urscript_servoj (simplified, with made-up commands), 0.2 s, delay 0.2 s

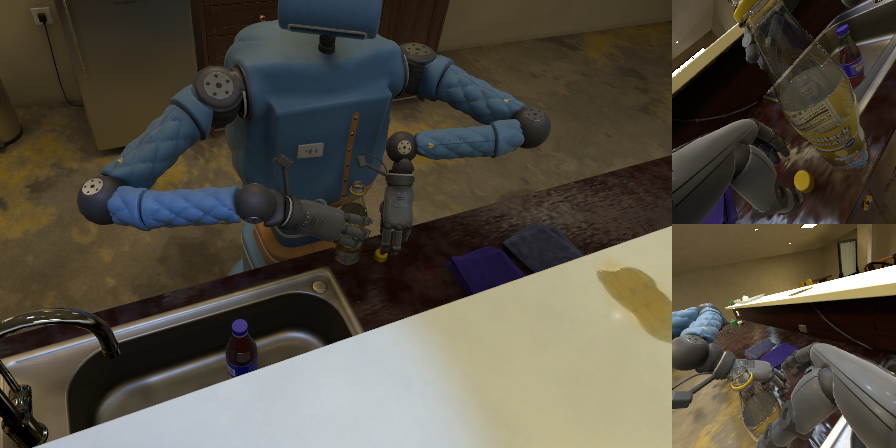R joints 67 60 -58 129 103 -44 40, 392 -74 186, -46 66 -60, 82 57 0, 92, tips 17 -8 123, 28 100 124, 6 101 124, -17 101 121. L joints 98 31 -103 140 42 -83 94, 390 53 64, 0 0 -100, -93 36 0, 46, tips 17 -16 123, 26 -78 125, 6 -78 124, -13 -40 67. Torso joints 274. Camera 1040 -462 923, -61 35 -71, 41 91 10
right: servoj([1.1698, 1.0468, -1.0164, 2.2532, 1.7954, -0.7708, 0.6979])
right: rq_move(11)
right: set_thumb([0.017, -0.008, 0.123])
right: set_index([0.028, 0.100, 0.124])
right: set_middle([0.006, 0.101, 0.124])
right: set_ring([-0.017, 0.101, 0.121])
left: servoj([1.7089, 0.5458, -1.7931, 2.4516, 0.7257, -1.4522, 1.6446])
left: rq_move(133)
left: set_thumb([0.017, -0.016, 0.123])
left: set_index([0.026, -0.078, 0.125])
left: set_middle([0.006, -0.078, 0.124])
left: set_ring([-0.013, -0.040, 0.067])
set_torso([0.274])

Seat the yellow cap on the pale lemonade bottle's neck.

right: servoj([1.1590, 1.0368, -1.0365, 2.2739, 1.7447, -0.7482, 0.7314])
right: rq_move(36)
right: set_thumb([0.017, -0.003, 0.123])
right: set_index([0.027, 0.094, 0.124])
right: set_middle([0.006, 0.096, 0.124])
right: set_ring([-0.017, 0.097, 0.121])
left: servoj([1.7038, 0.5409, -1.8264, 2.4438, 0.6939, -1.4373, 1.6591])
left: rq_move(132)
left: set_thumb([0.018, -0.015, 0.123])
left: set_middle([0.006, -0.079, 0.124])
left: set_ring([-0.013, -0.040, 0.066])
